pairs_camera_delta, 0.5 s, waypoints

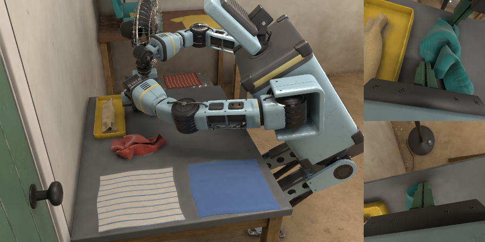R -173 -137 1700, 1 77 64, 99 -12 13, 2. L -207 -57 1568, -8 40 91, 99 -10 13, 2. Base. Camera 1554, -2 -85 -53

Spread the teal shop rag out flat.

R: position x=+5 y=-29 z=-25 rotation rx=-0.7 ry=-10.4 rz=-3.2 grip=+1 | L: position x=+4 y=-26 z=-30 rotation rx=-0.4 ry=-1.3 rz=+1.6 grip=+1 | base forward=+0 left=+0 turn_left=+0.0
